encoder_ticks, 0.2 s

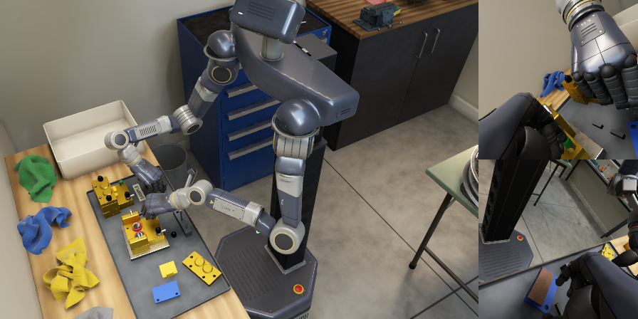R joints 35 32 -47 78 60 -113 -104, 398 -159 68, 0 0 -100, -59 81 0, 28, tips 15 17 125, 15 76 126, 6 44 74, -10 40 66, -21 39 60. L joints 50 23 -100 99 -2 -41 35, 453 -46 83, 26 -26 -93, -82 46 -35, 0, tips 21 -44 80, 17 -49 125, 6 -44 75, -10 -40 66, -22 -39 60. Torso joints 646. Base. Camera 638 915 1272, -34 -62 -71, -88 48 0
2446,2413,1518,2931,2726,764,862,28,15,17,125,15,76,126,6,44,74,-10,40,66,-21,39,60,2616,2309,907,3178,2027,1585,2452,0,21,-44,80,17,-49,125,6,-44,75,-10,-40,66,-22,-39,60,646,0,0,2048

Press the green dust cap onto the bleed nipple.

2444,2416,1519,2928,2728,763,863,27,15,17,125,15,76,126,6,43,73,-10,40,66,-21,39,60,2605,2307,913,3156,2028,1586,2452,0,21,-44,80,16,-51,126,6,-44,75,-10,-40,67,-22,-39,59,645,0,0,2048
